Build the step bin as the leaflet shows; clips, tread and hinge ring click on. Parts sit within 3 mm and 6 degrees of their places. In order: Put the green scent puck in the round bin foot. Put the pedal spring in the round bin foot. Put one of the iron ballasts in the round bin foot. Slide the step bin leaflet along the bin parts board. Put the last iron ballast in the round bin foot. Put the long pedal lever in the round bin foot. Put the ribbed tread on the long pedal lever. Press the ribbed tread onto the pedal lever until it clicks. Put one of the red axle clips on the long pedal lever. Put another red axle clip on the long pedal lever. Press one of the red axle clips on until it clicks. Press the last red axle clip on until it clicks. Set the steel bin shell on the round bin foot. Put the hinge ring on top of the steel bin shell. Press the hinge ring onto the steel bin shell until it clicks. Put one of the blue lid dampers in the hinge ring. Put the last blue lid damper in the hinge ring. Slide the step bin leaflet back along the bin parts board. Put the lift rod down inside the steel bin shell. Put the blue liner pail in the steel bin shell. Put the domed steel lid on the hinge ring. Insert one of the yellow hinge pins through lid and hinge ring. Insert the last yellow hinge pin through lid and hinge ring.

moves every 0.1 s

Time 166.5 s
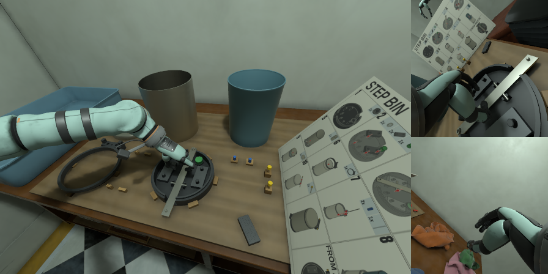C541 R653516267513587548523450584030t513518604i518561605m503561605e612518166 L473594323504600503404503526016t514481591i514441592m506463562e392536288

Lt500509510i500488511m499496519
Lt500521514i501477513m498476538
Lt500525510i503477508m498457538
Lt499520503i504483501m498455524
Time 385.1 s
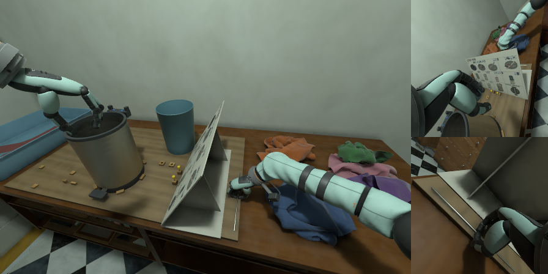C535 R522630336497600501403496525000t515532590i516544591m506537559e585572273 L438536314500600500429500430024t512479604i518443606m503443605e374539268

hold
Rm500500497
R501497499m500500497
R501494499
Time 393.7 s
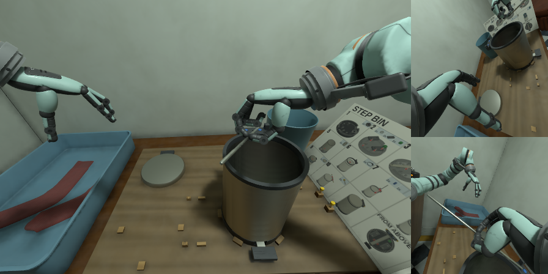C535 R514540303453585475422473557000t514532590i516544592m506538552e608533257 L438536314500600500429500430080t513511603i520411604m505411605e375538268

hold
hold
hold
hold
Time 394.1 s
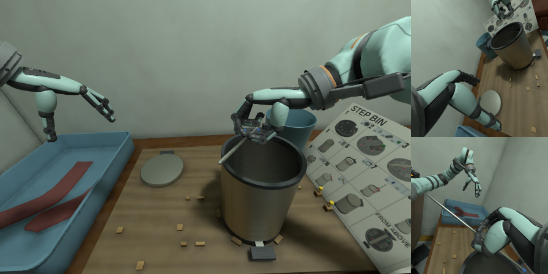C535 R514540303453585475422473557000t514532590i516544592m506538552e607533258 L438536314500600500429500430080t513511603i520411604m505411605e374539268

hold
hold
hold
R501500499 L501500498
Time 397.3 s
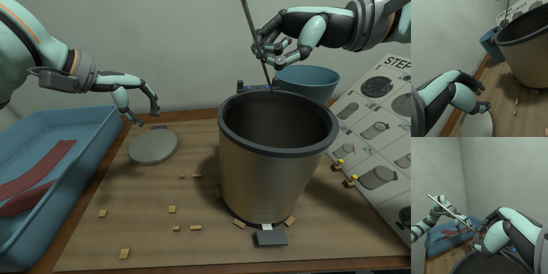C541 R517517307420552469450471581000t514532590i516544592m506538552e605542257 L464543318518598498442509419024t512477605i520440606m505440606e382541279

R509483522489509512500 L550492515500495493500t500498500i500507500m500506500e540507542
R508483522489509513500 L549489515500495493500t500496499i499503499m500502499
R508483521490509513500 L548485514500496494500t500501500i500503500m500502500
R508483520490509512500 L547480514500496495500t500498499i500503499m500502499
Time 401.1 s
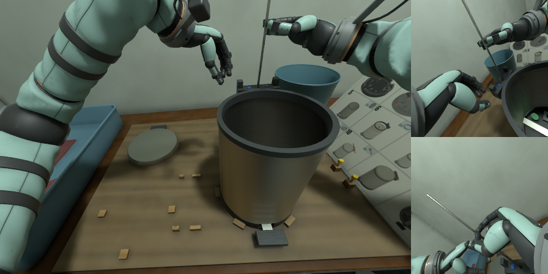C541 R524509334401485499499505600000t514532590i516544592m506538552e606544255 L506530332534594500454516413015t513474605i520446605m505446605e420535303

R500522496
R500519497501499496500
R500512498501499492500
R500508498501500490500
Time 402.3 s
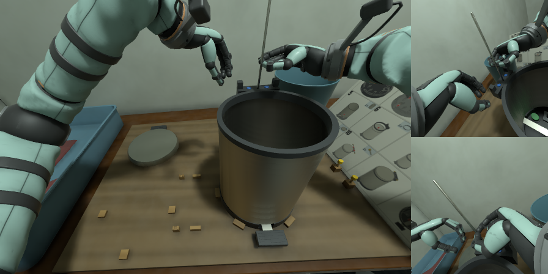C541 R525527334402522498498502600000t514531590i516544592m506538552e608540253 L506530332534594500454516413015t513474605i520446605m505446605e420535303

R500506499501500490500
R500506499501500490500
R500507498501500490500
R500507498501500490500
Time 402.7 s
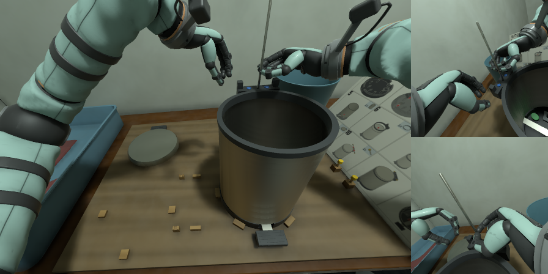C541 R525530334406534498498501600000t514531591i516544592m506538552e607537253 L506530332534594500454516413015t513474605i520446605m505446605e420535303

R499506499501500490500
R500506499501500491500
R500505498501499492500 L499497498500501500500
R500502498500500495500 L495490495497505499500e501503501
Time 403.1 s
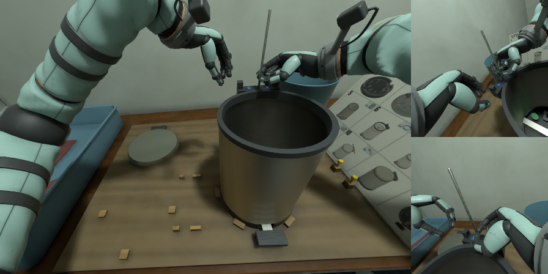C541 R525535334413549498498500600000t515531591i516544592m506538552e606534253 L506530332534594500454516413015t513474605i520446605m505446605e420535303

L490483492494510497500
L484489489492513497500
L482500489491514497500
L490510499491515496500
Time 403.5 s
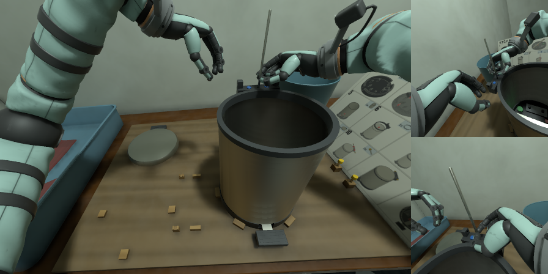C541 R525535334413550498498500600000t514531591i516544592m506538552e606533253 L500526328536592483439509421015t513474605i520446605m505446605e416537302

L500518512491515496500
L509523521490515497500
R501499499 L514527524491515497500
L515531522491514496500
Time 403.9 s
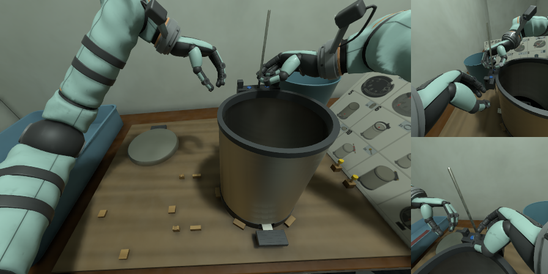C541 R525535334413550498498500600000t515531591i516544592m506538552e606533253 L502536335535585461422503437015t513474605i520446605m505446605e423546304

L514532517491514497500
L518530510492514497500
L524526505492514496500
L531519499492514497500
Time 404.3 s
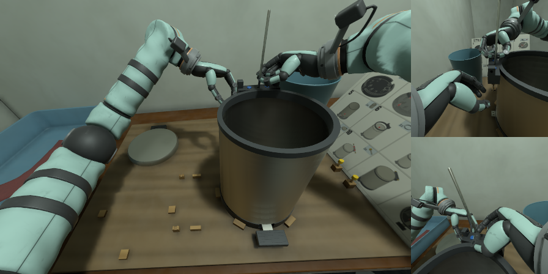C541 R525535334413550498498500600000t515531591i516544592m506538552e606533253 L511550340528577442410500456015t513474605i520446605m505446605e437552306

L535512495493512497500
L530507494495509498500
L521503494496507499500
L510500496
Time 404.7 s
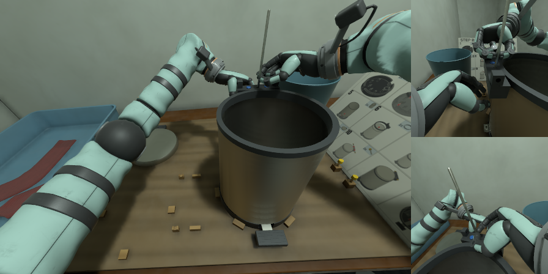C541 R525535334413550498498500600000t515531591i516544592m506538552e606533253 L523554339521570431404499471015t513474605i520446605m505446605e453549305

L502499497
hold
hold
hold
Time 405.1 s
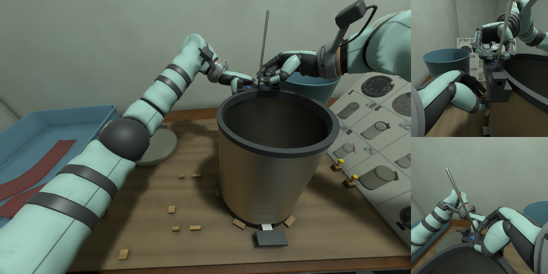C541 R525535334413550498498500600000t515531591i516544592m506538552e606533253 L524554338520570431404499471015t513474605i520446605m505446605e454549305

hold
hold
L498498498
hold
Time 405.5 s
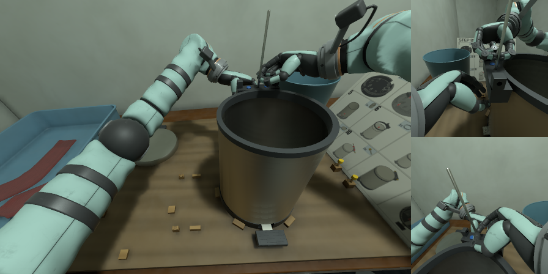C541 R525535334413550498498500600000t515531591i516544592m506538552e606533253 L524554338520570431404499471015t513474605i520446605m505446605e454549305

hold
hold
L501503493500500499500
L503507489
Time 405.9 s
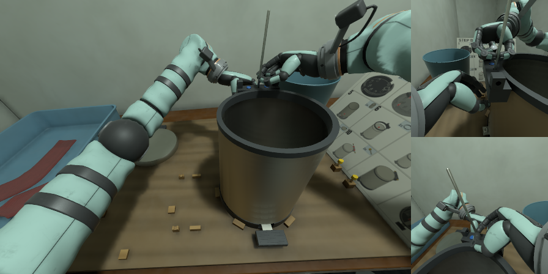C541 R525535334413550498498500600000t515531591i516544592m506538552e606533253 L524555338521570431404500471015t513474605i520446605m505446605e453550305

Rt501506497 L503507489
L502506491
L500503494
hold
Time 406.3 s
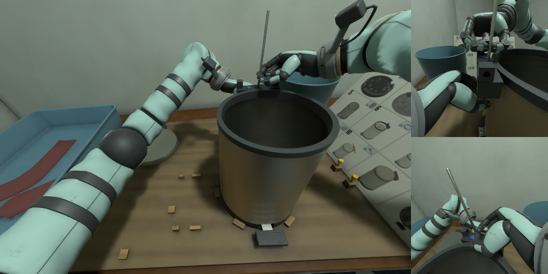C541 R525535334413550498498500600000t515531591i516544592m506538552e606533253 L525558334521570431404500471015t513474605i520446605m505446605e451555305

hold
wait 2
L500498499
hold
hold
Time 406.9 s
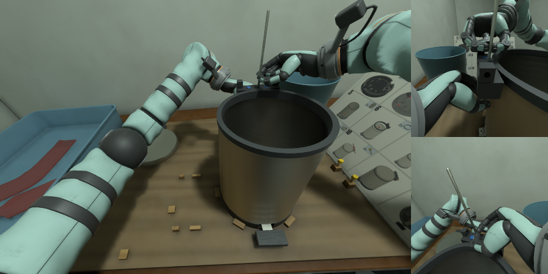C541 R525535334413550498498500600000t515531591i516544592m506538552e606533253 L525558335521569431404500471015t513474605i520446605m505446605e451555305

hold
Lt500494500i500504500m500504500
hold
Lt500494500i500505500m500505500
Lt500494500i500505500m500505500
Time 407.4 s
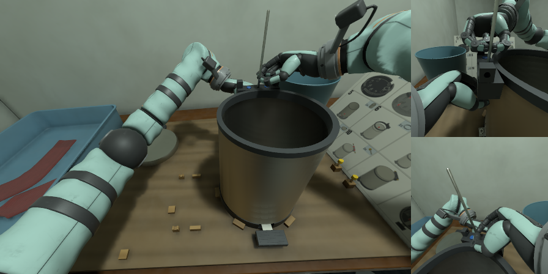C541 R525535334413550498498500600000t515531591i516544592m506538552e606533253 L525558335521569431404500471006t513469605i520450605m505450605e451555305

Lt500495500i500505500m500505500
Lt500495500i500505500m500505500
Lt500499500i500505500m500501500
Lt500495498i499501499m500501499
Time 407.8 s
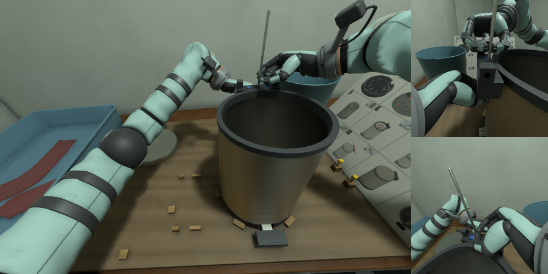C541 R525535334413550498498500600000t515531591i516544592m506538552e606533253 L525558335521569431404500471000t513467605i521454606m505454606e451555305

Lt500491496i499502498m500502498
hold
Lt501491498i499504499m500504499
Rt500503498i500498499 Lt501492498
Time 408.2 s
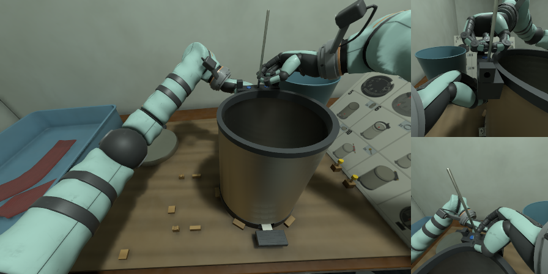C541 R525535334413550498498500600000t515531591i516544592m506538552e606533253 L525558335521569431404500471000t513465604i520454605m506453605e451555305

Rt501500500i500499500 Lm499505498
Rt500499500i500501500
Rt500498500i500502500
Rt500497500i500503500
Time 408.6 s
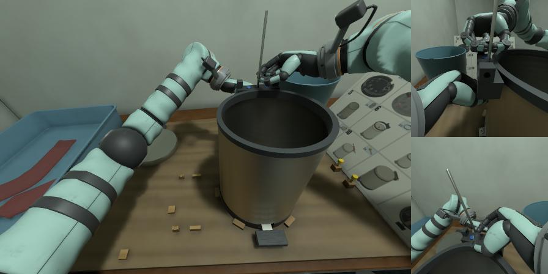C541 R525535334413550498498500600000t515530591i516545592m506538552e606533253 L525558335521569431404500471000t513465605i520455606m505454605e451555305

Rt500496500i500504500
Rt500491501i499510500m500499504
Rt500494500m500498506
Rm500499507
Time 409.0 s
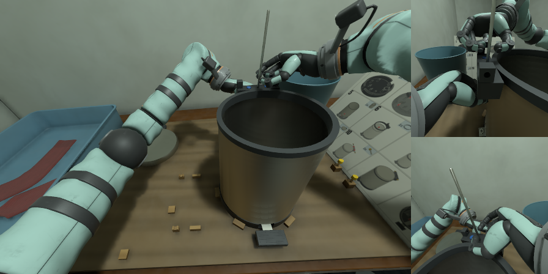C541 R525535334413550498498500600009t515523592i515553592m506537555e606533253 L525558335521569431404500471000t513465605i520455606m505454605e451555305

Rt500500499m500500505
Rm499501504
hold
Rm500500502
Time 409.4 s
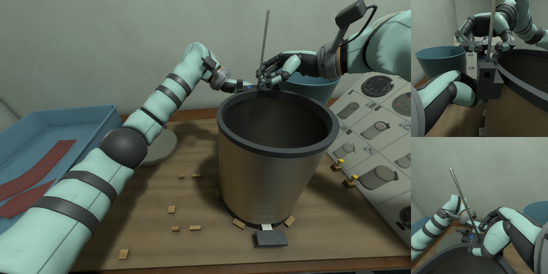C541 R525535334413550498498500600011t514523591i515556592m505537561e606533253 L525558335521569431404500471000t513465605i520455606m505454605e451555305

hold
Rm500500501
R502495499 L499504499
R508489499 L499514498
R513488499501500501500 L499522498
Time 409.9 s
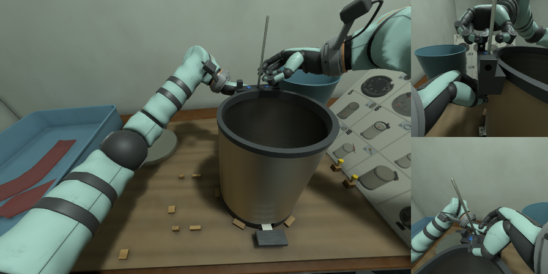C541 R527533334413550498498500600011t514523591i515556592m505537562e607533253 L525561335521569431404500471000t513465605i520455606m505454605e451557305

R515491498503500503500 L498524498
R516494497504500505500 L499523498
R515496497504500506500 L499523497
R514496498504500506500 L499523497
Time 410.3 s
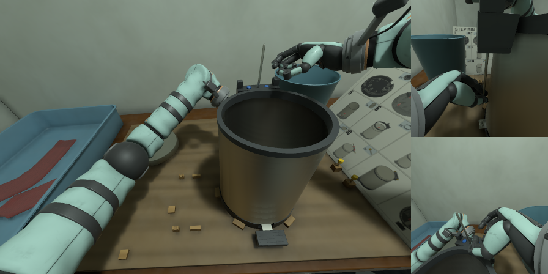C541 R533530333411545501499496600011t514523591i515556592m505537562e610537249 L525571334521569431404500471000t513465605i520455606m505454605e449564304

R513496498504500505500 L498523498
R510497498503500503500 L498523498
L499522498
L498521498
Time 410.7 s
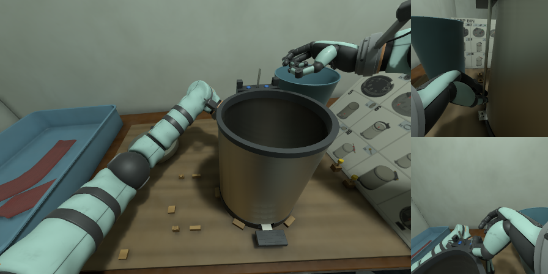C541 R538529333408539503499491600011t514523591i515556592m505537562e612540247 L525583334521569431404500471000t513465605i520455606m505454605e448570303

L498520498
L499514498
L499505498
hold
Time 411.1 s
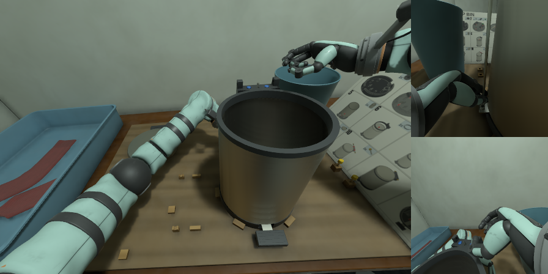C541 R538529333408539503499491600011t514523591i515556592m505537562e612540247 L525590334521569431404500471000t513465605i520455606m505454605e448574302

R499498498
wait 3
R498498498
hold
hold
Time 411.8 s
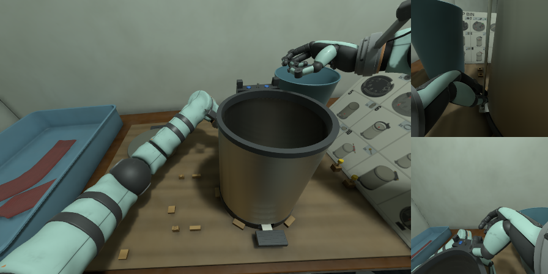C541 R538529333408539503499491600011t514523591i515556592m505537562e612540247 L525590334521569431404500471000t513465605i520455606m505454605e448574302

R499498499
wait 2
L499501499t500492497m500503499
L498503499
L498503499
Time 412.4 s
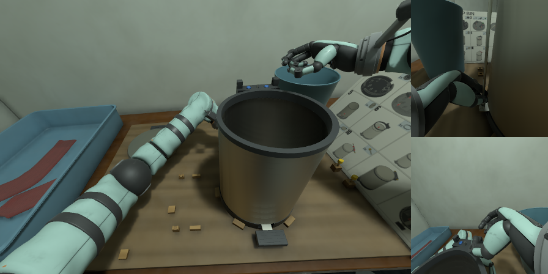C541 R538529333408539503499491600011t514523591i515556592m505537562e612540247 L525591334521569431404500471000t513465605i520455606m505454605e448574302

L499503499
hold
L499499499
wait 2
Lt500494498m500503499
Lt500498500i500501500m500501500
Lt500501500i500499500m500499500
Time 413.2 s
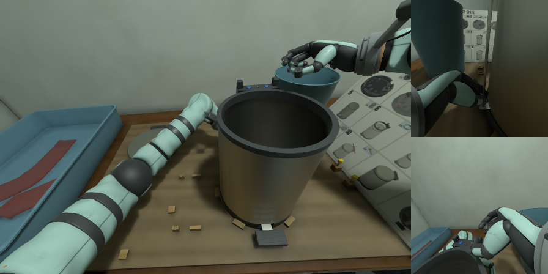C541 R538529333408539503499491600011t514523591i515556592m505537562e612540247 L525592334521569431404500471000t513465605i520455606m505454605e449575301

Lt500501500i500499500m500498500
L499499498t500502500i500498500m500497500
Lt500502500i500497500m500497500
Lt500506500i500494500m500494500
Lt500507500
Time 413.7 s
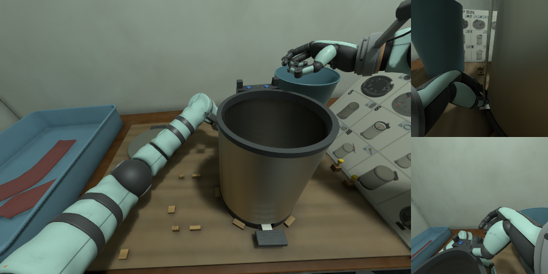C541 R538529333408539503499491600011t514523591i515556592m505537562e612540247 L525592334521569431404500471006t513469605i520451606m505450605e449575301

Lm500497500
hold
hold
hold
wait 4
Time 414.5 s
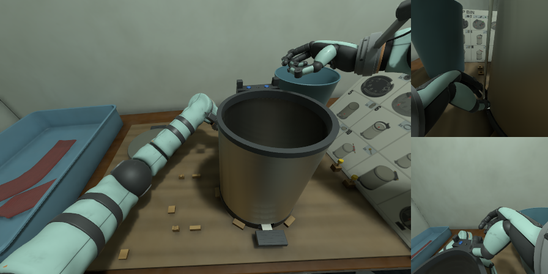C541 R538529333408539503499491600011t514523591i515556592m505537562e612540247 L525592334521569431404500471015t512474605i520447606m505447605e449575301

L497491505
L494484512
L489485511
L484490507
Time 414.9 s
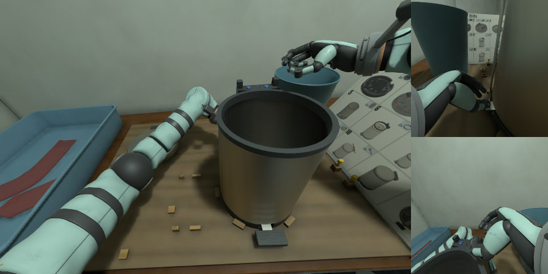C541 R538529333408539503499491600011t514523591i515556592m505537562e612540247 L522588338521569431404500471015t513474605i520447606m505447605e450570303

L479493504
L477494502
L476494502
L476495502
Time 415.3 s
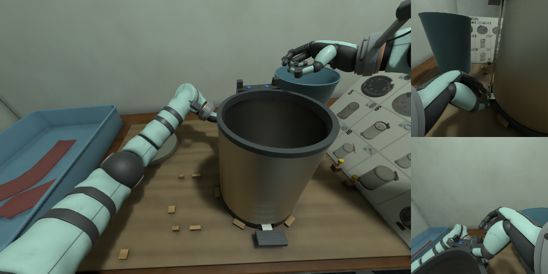C541 R538529333408539503499491600011t514523591i515556592m505537562e612540247 L513586341521570431404500471015t513474605i520447606m505447605e444570303

L479496501
L483496501
L490497500
hold
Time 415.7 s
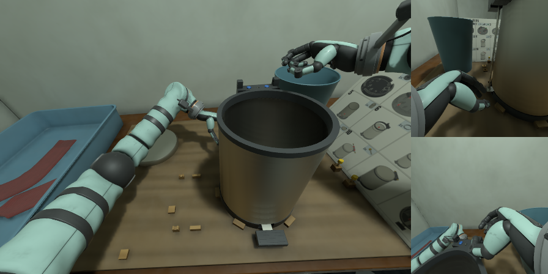C541 R538529333408539503499491600011t514523591i515556592m505537562e613540247 L506585342521569431404500471015t513474605i520447606m505447605e439570304

hold
hold
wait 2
Lt500504500i500495501m500498500
Lt500515501i500483502m500489502
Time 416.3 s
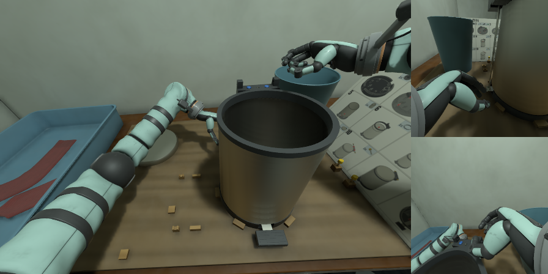C541 R538529333408539503499491600011t514523591i515556592m505537562e612540247 L506585342521569431404500471018t512476605i520445606m505446606e439570304

Lt500527500i499471500m499476502
Lt500531498i498470497m499473501
Lt500524497i497479496m498474498
hold
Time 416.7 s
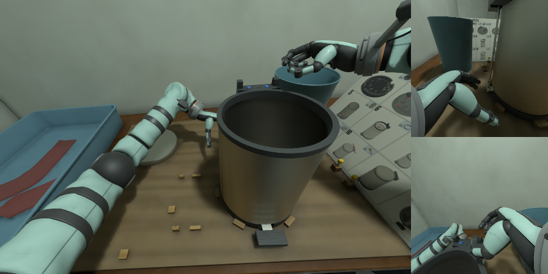C541 R538529333408539503499491600011t514523591i515556592m505537562e612540247 L506585342521569431404500471080t512507604i518413605m504416607e439570304

hold
Lm500497499
hold
Ri499501500
Rt500496506i499506507m500500507
Rt500485513i500518513m499506524
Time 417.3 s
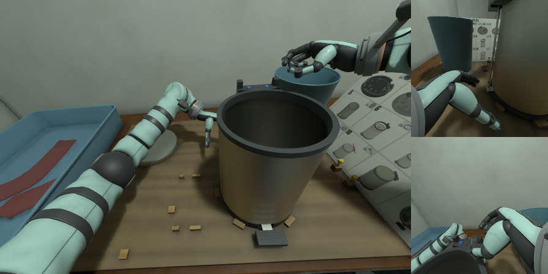C541 R538529333408539503499491600011t514523591i514556592m505537562e612540247 L506585342521569431404500471080t512510603i518411604m503411605e439570304

Rt501473513i500527512m498529539
Rt500472507i503525505m498548535
Rt498480501i504514500m499541520
Rt498490499i503507499m500527504
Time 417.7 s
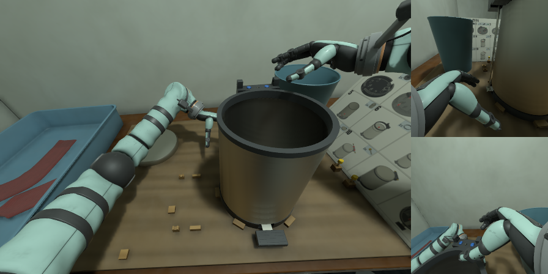C541 R538529333408539503499491600075t514494604i516586605m503576606e612540247 L506585342521569431404500471080t512510603i518411604m503411605e439570304

Ri502503499m501514500
hold
Rt500499500
hold
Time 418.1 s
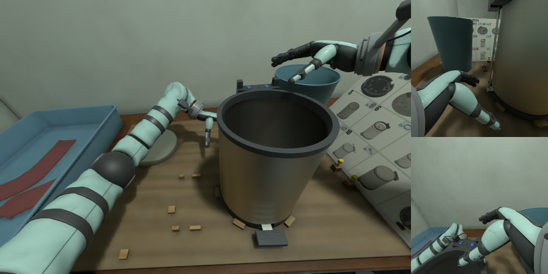C541 R538529333408539503499491600081t513490603i518586605m504589606e612540247 L506585342521569431404500471080t512510603i518411604m503411605e439570304

L499495498504501500500t500495501i500510501m500506500
L499488498509503500500t500490501i500515501m500511500
L500482497514505500500t500486501i500515501m500512500
L500480498516506500500t500487500i500512500m500512500
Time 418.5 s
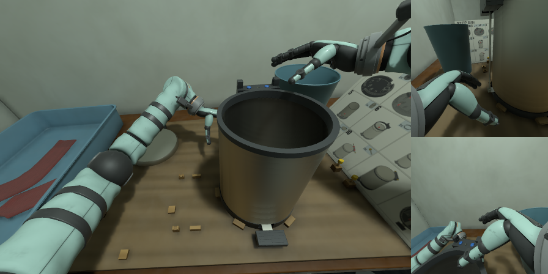C541 R538529333408539503499491600081t513489603i518585605m504590606e612540247 L506581342518578440403503475066t513501605i517424605m503420605e438568304

L500480499517506500500t500489500i500505500m500512500
L500481499517506500500t500495500i500505500m500505500
L500482499517506500500t500495500m500505500
L500482500517506501500m500501500
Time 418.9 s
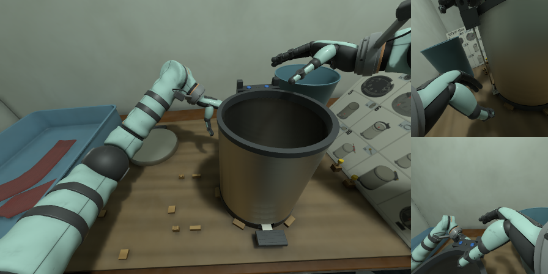C541 R538529333408539503499491600081t513489603i518585605m504590606e612540247 L506575342514590458402508484049t513492605i517431605m503429605e436565305

L499483500517506501500t500493500i500504500m500502500
L499484501517506500500t501500500i500501500
L500486503517506500500t500496500i500503500m500502500
L500487504517506500500t500501500i500499500
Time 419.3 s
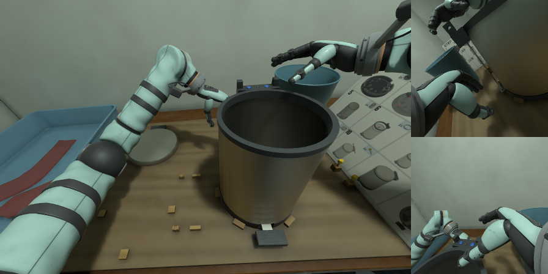C541 R538529333408539503499491600081t513489603i518585605m504590606e612540247 L506568345510598485401510498043t513488605i517434605m504431605e436562305

L500489506517506500500t500501500
L499491508517506500500
L499492508517506501500
L500493509517506501500
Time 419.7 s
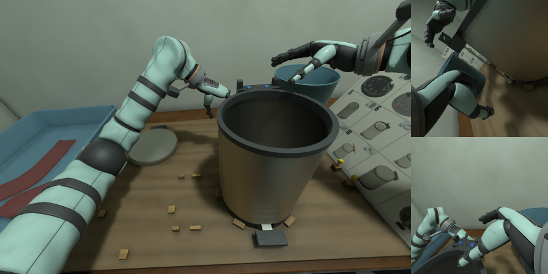C541 R538529333408539503499491600081t513490603i518585605m504590606e612540247 L505565349510599507401509508043t513489605i517433605m504432605e436561305

L500494510517506500500e508505499
L499494510517506500500
L499493508516505500500
L499494507516505500500
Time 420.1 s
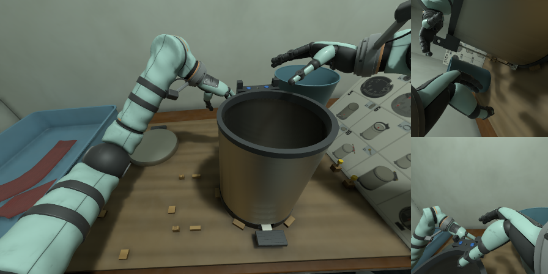C541 R538530333408539503499491600081t513490603i518585605m504590606e612540247 L506562355511593534402505520043t513489605i517433605m504432605e438564305

L499494507514505501500
L499495505510504501500
L499496502506502500500
hold
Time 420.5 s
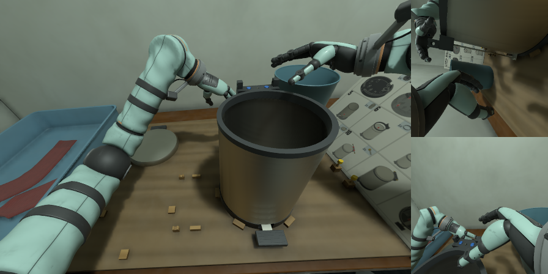C541 R538530333408539503499491600081t513490603i518585605m504590606e612540247 L506560358513587548404500526043t513489605i517433605m504432605e438565305

hold
hold
R499497498 L500497498
R499492498e496499502 L500492498e500492499
R499485497e494496502 L499485498501500500500e497482496
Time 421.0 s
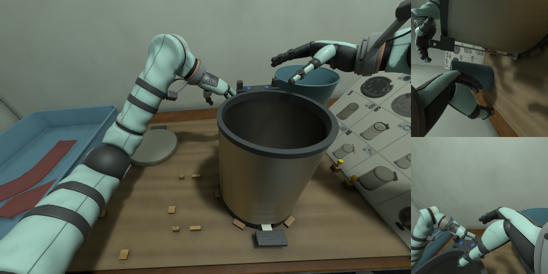C541 R538529333408539503499491600081t513489603i518585605m504590606e612540248 L506560358513587548403500526043t513489605i517433605m504432605e437564305

R498480496e492491501 L499479497e498475493
R498478496501499500500e491488500 L499477496e500472492
R499475498e490486501 L499474498e501469492
R500475499e489485502 L499475499e502470493
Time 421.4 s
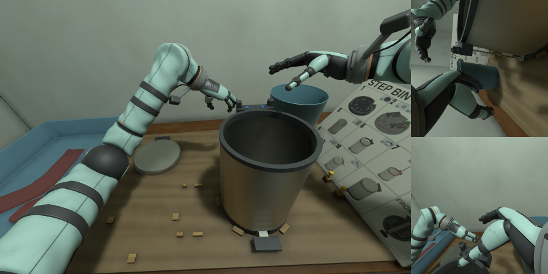C538 R540530338408539503498490599081t513490603i518585605m504590606e611545253 L508560364513586549404500527043t513489605i517433605m504432605e438562309

R500480500e491487500 L499480499500500499500e503475492
R499480500e491485500 L500480499e504475492
R499480499e491485499 L500480499e505474492
R499480498e491484499 L499480499e505474492
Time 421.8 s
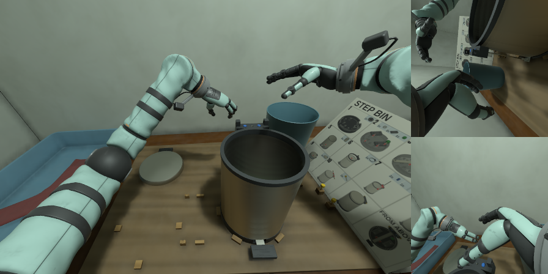C535 R542532344408539503499490599081t513490603i518585605m504590606e609549258 L510563370514586549404501527043t513489605i517433605m504432605e441562311

R500479499e491483499 L499479499e505473492
R499478499e490483500 L499479498e506473493
R499480499e491484500 L500480499e506474493
R500482499e491485500 L500481499e506476493
